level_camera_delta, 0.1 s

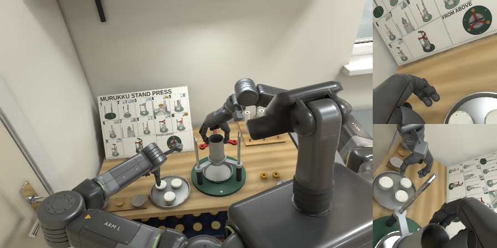R 43 606 737, 0 100 0, -97 0 23, 50, tips 15 14 124, 24 78 125, 6 80 125, -11 43 56, -22 42 51. L -208 727 690, 0 100 0, 52 0 -86, 57, tips 15 -11 125, 23 -83 126, 6 -83 125, -10 -40 66, -21 -39 59. Base. Camera 794, -6 58 82, 99 11 0

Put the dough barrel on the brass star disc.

R500502500500500500485t501518497i499490498m500493499r500499500l500500500 L500500500500500500501t500500500i500500500r500500500l500500500 B500500500
